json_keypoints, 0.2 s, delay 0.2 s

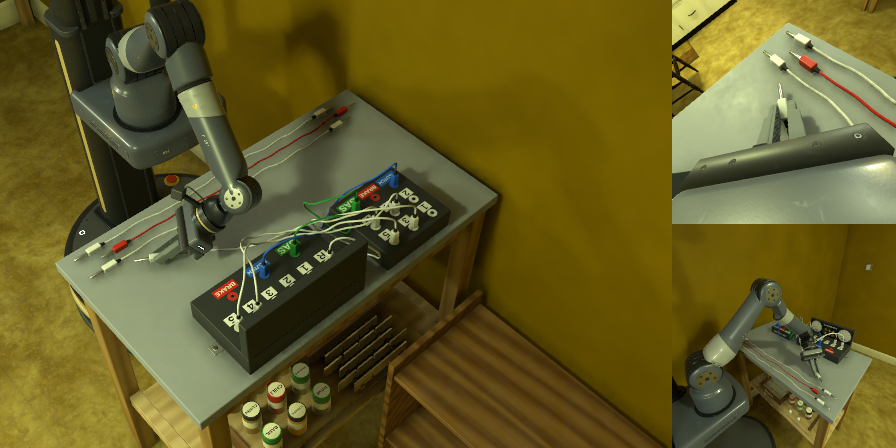R 470 -246 824, -39 -68 -62, -87 50 0, 13. Base. Camera 1470 -729 2144, -47 46 -75, 68 73 2
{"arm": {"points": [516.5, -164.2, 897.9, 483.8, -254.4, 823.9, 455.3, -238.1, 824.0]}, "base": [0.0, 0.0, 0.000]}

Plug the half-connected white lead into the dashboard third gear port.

{"arm": {"points": [514.5, -170.5, 1018.7, 486.4, -240.0, 924.4, 470.3, -228.2, 922.6]}, "base": [-0.1, -0.1, 0.000]}
